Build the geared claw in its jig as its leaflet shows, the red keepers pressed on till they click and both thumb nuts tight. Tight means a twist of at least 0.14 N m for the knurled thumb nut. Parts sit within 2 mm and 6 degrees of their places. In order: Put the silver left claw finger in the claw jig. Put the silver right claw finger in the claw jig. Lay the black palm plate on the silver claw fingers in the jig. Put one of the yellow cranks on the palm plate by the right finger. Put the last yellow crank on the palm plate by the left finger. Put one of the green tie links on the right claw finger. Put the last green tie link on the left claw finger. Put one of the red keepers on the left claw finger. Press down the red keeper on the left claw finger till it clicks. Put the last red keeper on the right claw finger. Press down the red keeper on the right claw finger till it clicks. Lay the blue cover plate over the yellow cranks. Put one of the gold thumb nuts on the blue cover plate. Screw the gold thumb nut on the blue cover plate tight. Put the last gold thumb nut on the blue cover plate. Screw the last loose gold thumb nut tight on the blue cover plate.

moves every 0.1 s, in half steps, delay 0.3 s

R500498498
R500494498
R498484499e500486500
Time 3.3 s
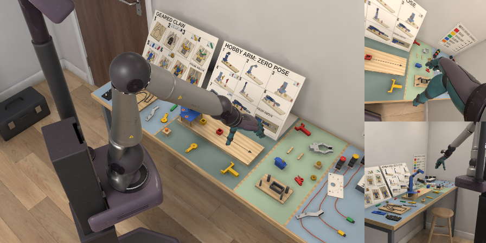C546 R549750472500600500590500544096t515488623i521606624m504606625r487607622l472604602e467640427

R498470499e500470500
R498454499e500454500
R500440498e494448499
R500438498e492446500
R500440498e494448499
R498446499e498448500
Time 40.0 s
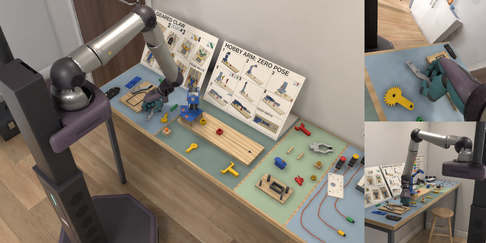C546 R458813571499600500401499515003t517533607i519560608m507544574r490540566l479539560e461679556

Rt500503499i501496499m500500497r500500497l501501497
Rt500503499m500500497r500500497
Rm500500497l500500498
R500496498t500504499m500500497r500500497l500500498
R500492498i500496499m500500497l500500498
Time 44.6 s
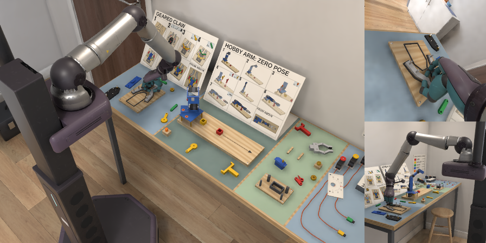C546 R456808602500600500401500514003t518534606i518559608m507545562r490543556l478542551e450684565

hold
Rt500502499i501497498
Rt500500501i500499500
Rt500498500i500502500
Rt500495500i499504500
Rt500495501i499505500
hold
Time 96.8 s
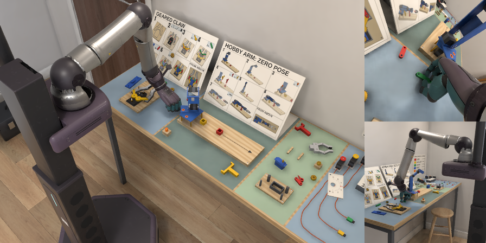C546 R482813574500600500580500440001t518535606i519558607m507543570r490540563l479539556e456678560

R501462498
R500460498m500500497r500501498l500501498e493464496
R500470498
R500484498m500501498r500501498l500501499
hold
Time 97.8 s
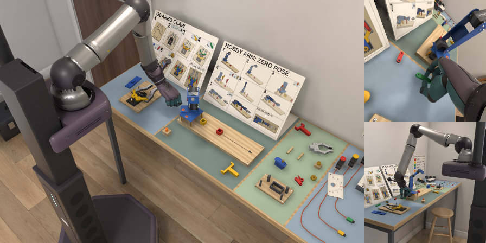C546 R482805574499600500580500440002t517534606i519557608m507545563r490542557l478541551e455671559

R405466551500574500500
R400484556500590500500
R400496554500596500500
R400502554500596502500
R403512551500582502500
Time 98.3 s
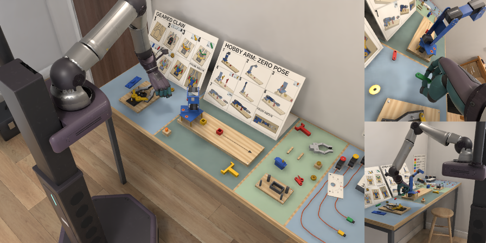C546 R470795581500600500558500418002t517534606i519557608m507545563r489542556l478542551e453665559

R412524547500564502500e484556526
R438536533500540502500e481552525
R463538519
R487528505
R496514499
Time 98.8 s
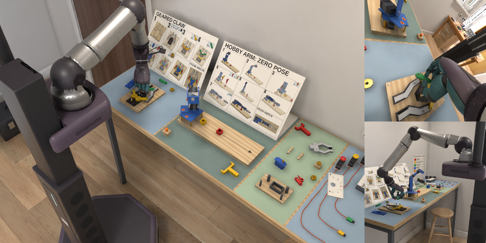C546 R450797592500600500501500400002t517534606i519557608m507545563r489542556l478542551e450676564

hold
hold
hold
R501500498
R502502500
R502506500
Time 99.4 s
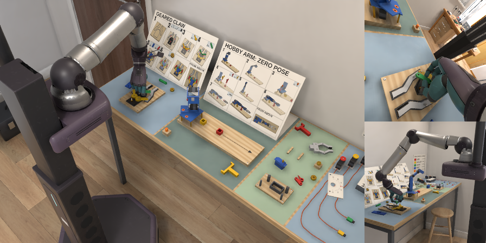C546 R447802593500600500496500400002t517534606i519557608m507545563r489542556l478542551e448681566

R501510498
R501512498
R501512498
R500512498
R499512496
R499512496
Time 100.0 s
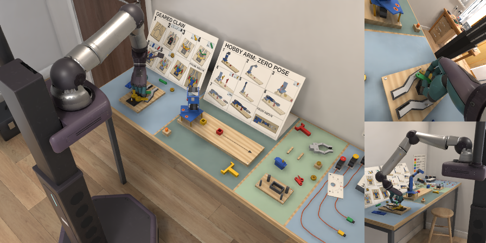C546 R447803593500600500496500400002t517534606i519557608m507545563r489542556l478542551e448683567

R501512498
hold
hold
R500502498
hold
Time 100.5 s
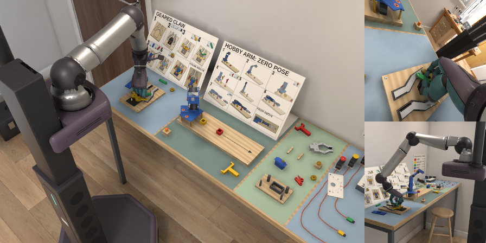C546 R447806593500600500496500400002t517534606i519557608m507545563r489542556l478542551e448686567

hold
R500502498500500500500t500502499i500498498
Rt499500500i500499500
Rt500498500i500502500
Rt500495501i499504500
Rt500496500
Ri499504501
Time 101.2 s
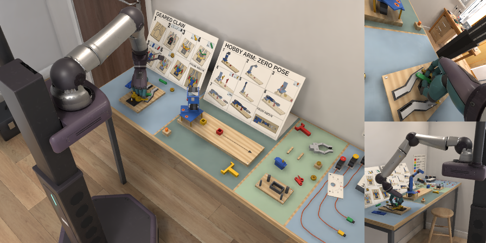C546 R447807593500600500496500400003t517534606i518558607m507545563r489542556l478542551e448686567

Rt500500499
Ri499503502
hold
Ri499504502
R499498496i500504502
R499496496
R499486496i500504502
R501474496
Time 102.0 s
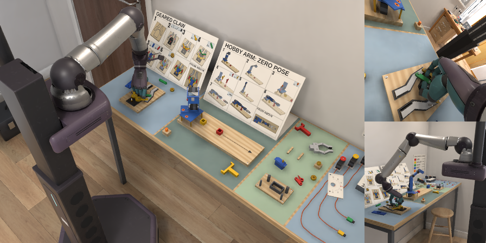C546 R447807593500600500496500400008t517530606i518561607m507545563r489542556l478542551e448686567

R501462498
R501458498i499500499m500499503r500499502l500499501
R500464498m500499506r501497503l501497503
Rt500500501i500498499r500499506l500499504
Rm500500506r500499504l500499503
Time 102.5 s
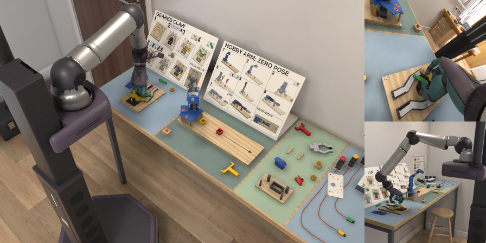C546 R447802593500600500496500400010t517530606i518565609m507545563r489542556l478542551e448683566

Ri500499500m500500505r500500503l501500506
Rm500499505r500500502
Rr500500502
R503490505500498500500t500496500i500504500r500500502
R511476520500496500500r500500502
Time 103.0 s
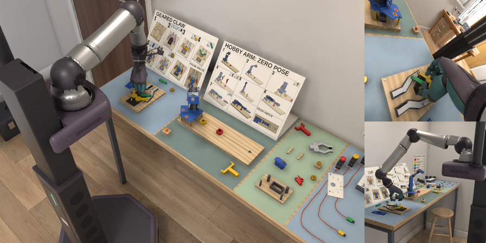C546 R447799593500600500496500400009t517530607i518564608m507544572r490540562l479539557e449679566

R519470537500478500500r500500502
R526478549500446500500
R526490551500418500500
R525500546502402500500e453490527
R521508536502396500500
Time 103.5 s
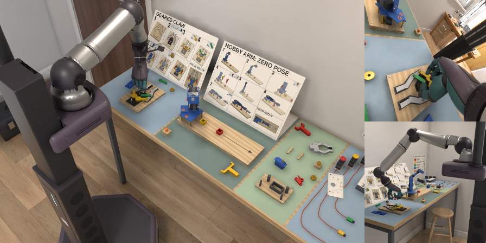C546 R449796597500600500503500400014t517526607i518567608m507543574r490540565l479540559e448679566

R519514528501394498500
R513522520500394498500
R511526514500394498500
R512528509500394500500
R515526511502394500500
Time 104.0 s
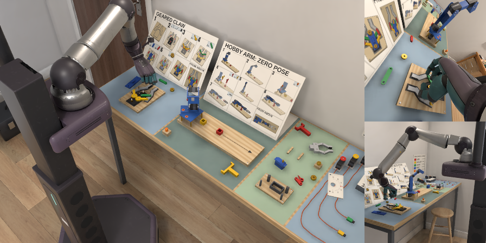C546 R454797607500600500568500427014t517526607i518567608m507543574r490540566l479540559e440677570

R520520514502394500500
R523516519502394500500
R526512523500394500500
R529510526500394500500
R534508531500398502500
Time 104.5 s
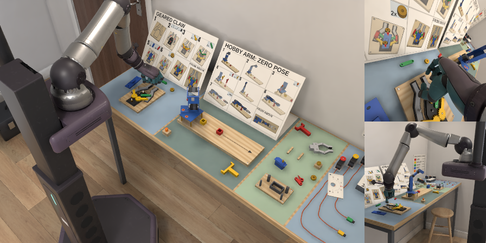C546 R457802611500600500600500496014t517526607i518567608m507543574r490540566l479540559e436672571

R539508536500404502500
R542508538500424502500
R541506534500452500500
R531504526
R518500514502492500500
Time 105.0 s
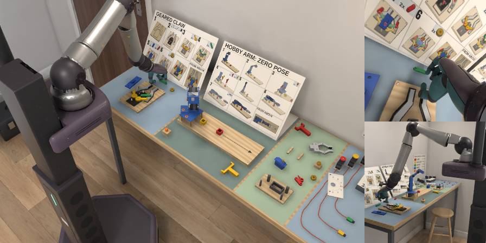C546 R464804619500600500576500565014t517526607i518567608m507543574r490540566l479540559e440670568

hold
hold
hold
hold
R500518498
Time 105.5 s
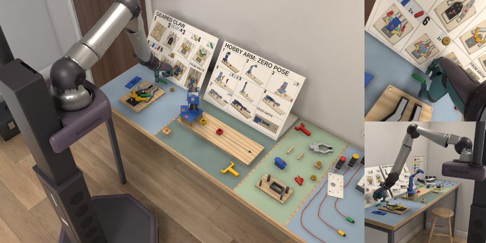C546 R469805623500600500565500576014t517526607i518567608m507543574r490540566l479540559e446672566

R500534500
R500542500
R500534500
R500524498
R499518496
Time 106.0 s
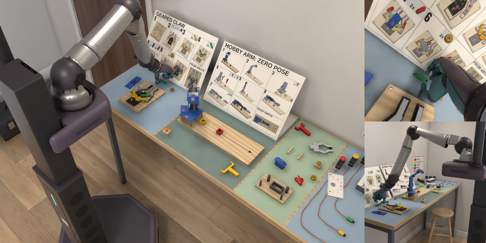C546 R469809623500600500565500576014t517526607i518567608m507543574r490540566l479540559e446675566

R501510498i499500500
hold
hold
R499502496499500502500t500505500i500495500
hold
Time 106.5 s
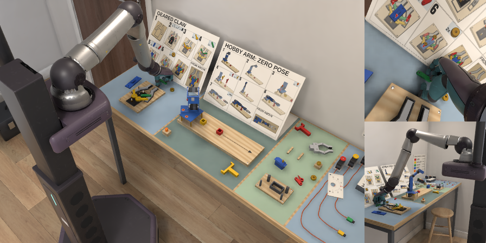C546 R469813624501600501565499576014t517526607i517567608m507543574r490540566l479540559e447680567

Ri501495500
R499502496i501495501
hold
Rt500502500i500495500
Rt500503500i500495500
Rt500503500i500495500
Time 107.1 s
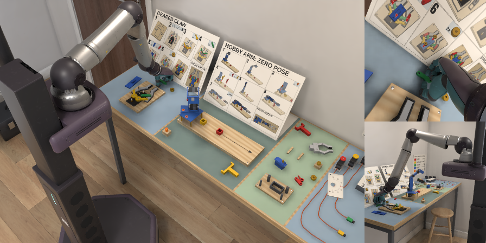C546 R469813624500600500565500576007t517531607i518562607m507543574r490540566l479540559e447680567

Rt501500500i500499500
R499502494t501501498i501498498m500500499
Rt501503497i501496497m500500497r500500497l500500497
Ri501496498
Rt500504499m500500497r500500497
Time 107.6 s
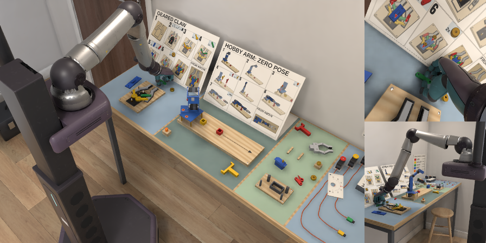C546 R469813624500600500565500576002t517533607i518557608m507543574r490540566l479540559e447680567

Rt500503499m500500497r500500497l501500498
Ri500496499m500500497l501501498
R497496497i500495499m500500497r500500497l501501498
R499490496m500500497r500501497l500500498
R499480496
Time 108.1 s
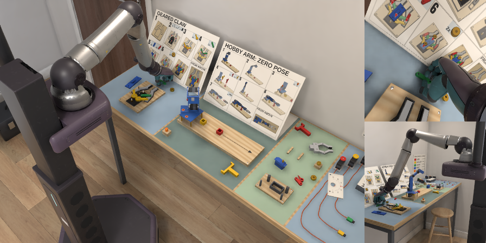C546 R469813624500600500565500576001t518534606i519557607m507543570r490540562l479540556e447680567

R500470498t500504498i501495497m500500497r500501498l500500498
R500460498
R500458498
R501468498m500501499r500501499l500501499
hold
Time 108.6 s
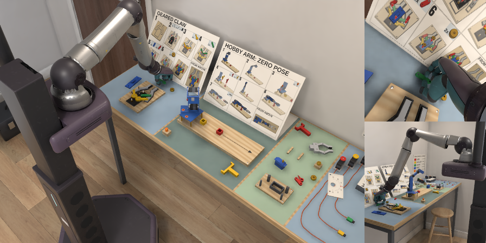C546 R469811623500600500565500576001t518534606i518557608m507543565r490541558l479540553e447678567

hold
R500498498m500501499r499501499l500501499
hold
R497496495
R480496476500502500500
R459492454500508500500
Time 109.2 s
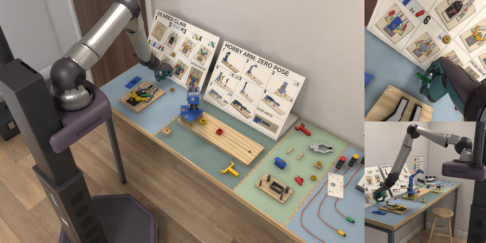C546 R469805623500600500565500576002t518534606i519557608m507544563r490542557l478542551e446673566

R432482429500530500500e482464500
R417466417502554500500e454452513
R414450419500578500500e429444521
R414442432500590500500e421446521
R411464443498586500500
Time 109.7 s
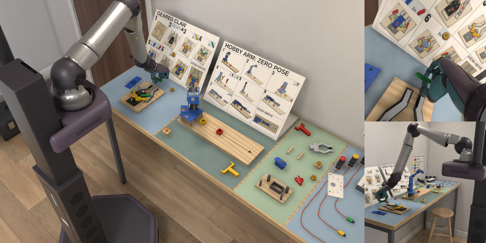C546 R463804617500600500569500572002t518534606i519557608m507545563r490542556l478542551e445669565

R409494445498570500500
R429526459496544501500
R459540475498524500500
R485532489
R495518495
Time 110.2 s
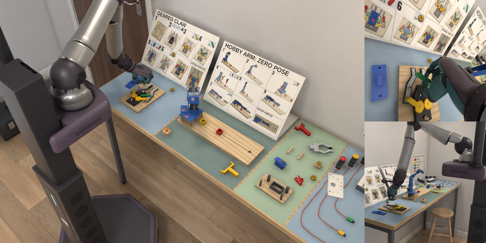C546 R445796603500600501597500523002t518534606i519557608m507545563r490542556l478542551e431661569

hold
hold
R500498498
hold
R501500498500498500500
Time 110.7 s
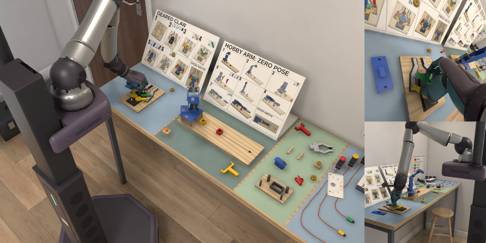C546 R440802600500600500599500513002t518534606i519557608m507545563r490542556l478542551e429666572

R501502498
R501506498
R500508498
R500512498
R500512498
R501512498t500503499r500501500
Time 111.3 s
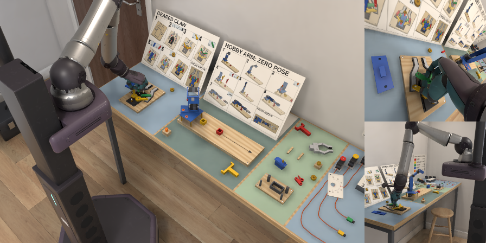C546 R440803600500600500599500514002t518534606i518557608m507545563r490542556l478542551e429667572

R501512498
R500512498
R500512498
R500510498
hold
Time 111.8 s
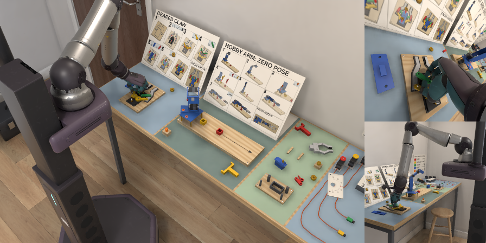C546 R440805600500600500599500514002t517534606i519557608m507545563r490543556l478542551e429669573

hold
hold
Rt500501500i500497499
Rt500500499i500499500
Rt500498501i500502500
Rt500495501i499504500
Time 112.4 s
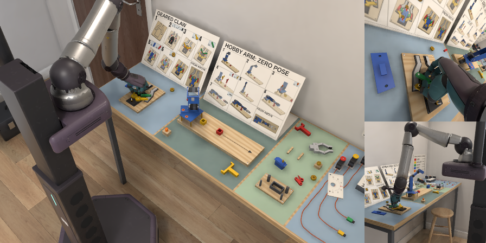C546 R440807600500600500599500514002t517534606i519557607m507545563r490543556l478542551e429671573

Ri499504500
Ri500503500
Rt500496501
Rt500496501
Rt500496501
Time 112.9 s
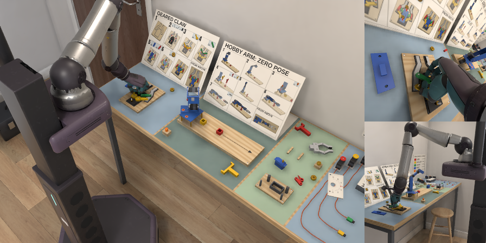C546 R440807600500600500599500514006t517532605i518561608m507545563r490543556l478542551e429671573

hold
R497498497t500496502
R497494497
R497486497
R499474496
R501462498t500501500i499501500m500499502r500499501l500499501
R501458498t500503500m500499506r500500503l500500503
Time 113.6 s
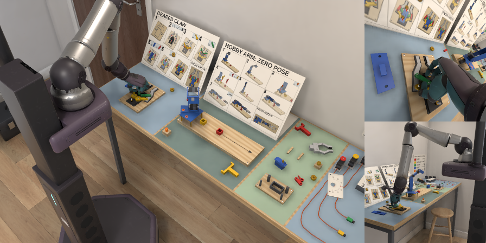C546 R440806600500600500599500514010t517529606i518562608m507545563r490543556l478542551e429671573

R500464498i500501500r500498506l500499504
R500478498i500501500m500500506r500499504l501498506
Rm499500506r500497504
Rt501501500r500498503l500499502
Rm500500503r500499503l500500502
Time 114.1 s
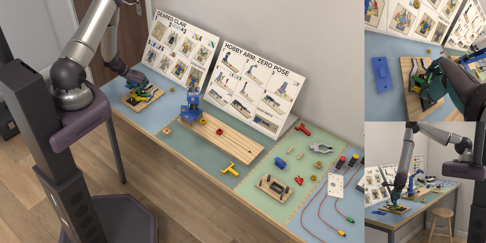C546 R440800600500600500599500514009t517529607i518563608m507544567r490542559l478542554e429665571

hold
R511490495t499489501i499512500m500500501r500500502
R531478491500502500500t497486501i498514500r500501502
R564472483500516500500l501499501
R598476473500540500500t498494499
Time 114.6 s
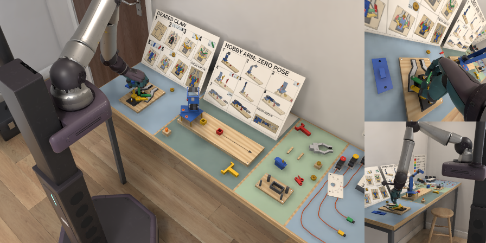C546 R440799600500600500599500514009t518530607i518564608m506544574r490540565l478540559e429664571

R624488467500562500500t500498499
R636494466500578500500
R640498465500572500500t501500500
R644498465500552500500
R649500461500528500500
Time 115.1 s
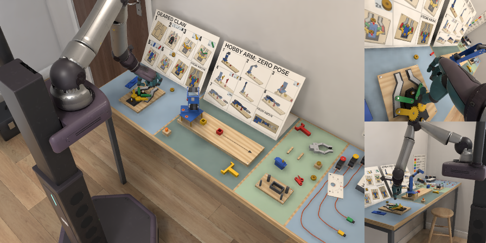C546 R457795597500600500599500490030t515516607i516578608m506544574r490540567l479539560e437661567

R653500460
R643514463
R622534470
R587550478
R548554487
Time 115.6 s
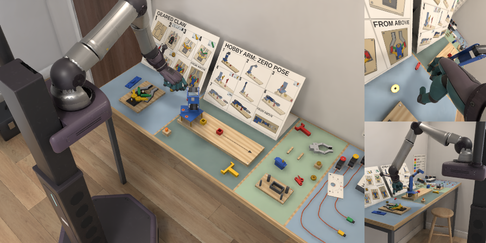C546 R489795590499600500592500461030t516516607i516578608m506544574r490540567l479539560e453665558

R519542494
R503524497
hold
hold
hold
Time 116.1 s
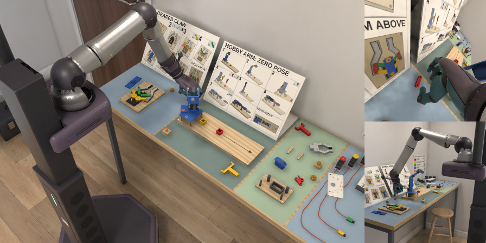C546 R504805587499600500592500461030t516516607i516578608m506544574r490540567l479539560e462676554

hold
hold
R498498499
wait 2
R499518502
R501534504
R501542504
R500534502
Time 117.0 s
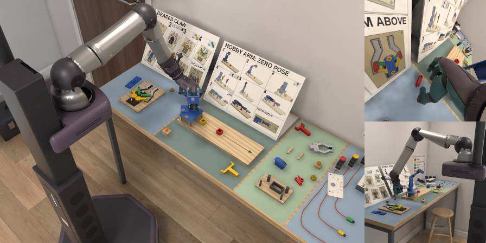C546 R503805587500600500592500461030t516516607i516578608m506544574r490540567l479539560e461677555

R500524498e493524512
R500516498e494518510
R500510498
R500504498
Ri500501500
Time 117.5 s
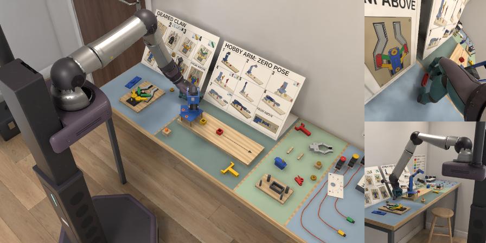C546 R503813588500600500592500461030t516516607i516578608m506544574r490540567l479539560e461683556

hold
R500504498500498500500t500499500
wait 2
Rt501504500i500495501
Rt501505500
hold
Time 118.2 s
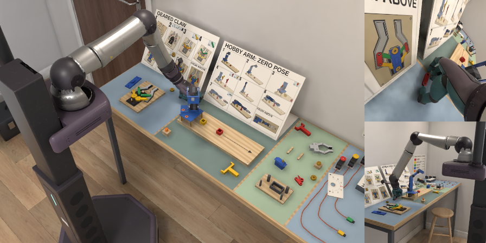C546 R503813588500600500592500461030t515516607i516578607m506544574r490540567l479539560e461684557

Rt501504500i501495500
R496502499i501495500
Rt500498500i500499500
Rt500500499i500498499m500500499r500500498l500500499
Rt500502499i500497499m500500497r500500497l501500497
